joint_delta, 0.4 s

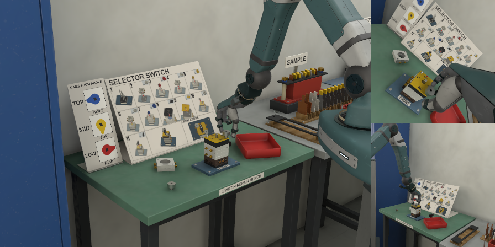R joints 62 36 127 -20 0, 296 -418 128, 0 0 -100, 47 -88 0, 24, tips 15 19 124, 15 74 125, 6 43 74. Torso joints 778. Base. Camera 698 1120 757, -16 -92 -36, -99 17 0

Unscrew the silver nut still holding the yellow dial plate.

R500502493504501494t500504500i500497500m500501500 B500500500
